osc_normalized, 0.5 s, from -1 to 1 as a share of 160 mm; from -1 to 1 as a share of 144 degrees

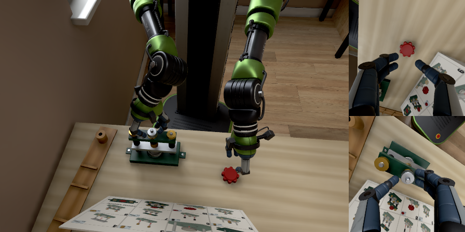R 497 -20 900, -1 0 -100, -73 69 1, 34, tips 0 -26 145, 12 25 147, -12 25 147. L 498 249 859, 0 0 -100, 88 48 0, 35, tips 0 26 145, 12 -26 147, -12 -26 147. Base. Camera 869 190 1542, -56 -20 -80, -31 95 -2

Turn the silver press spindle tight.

[0.003, 0.005, -0.009, -0.001, 0.000, 0.330, 0.46, 0.000, 0.000, 0.000, 0.000, 0.000, 0.000, 0.000, 0.000, 0.000, 0.000, 0.000, 0.000, 0.000, 0.000, 0.000, 0.44, 0.000, 0.000, 0.000, 0.000, 0.000, 0.000, 0.000, 0.000, 0.000, 0.000, 0.000, 0.000]
